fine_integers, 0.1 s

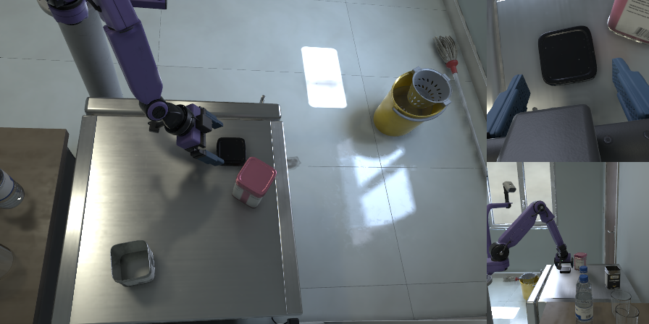R 402 387 911, -1 65 -76, 100 0 -1, 94. Camera 813 323 1726, -40 14 -91, 5 99 14
40153,38663,91142,-18136,-18049,-6572,9393

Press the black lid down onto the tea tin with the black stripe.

40078,39847,90341,-18143,-18053,-6569,9400
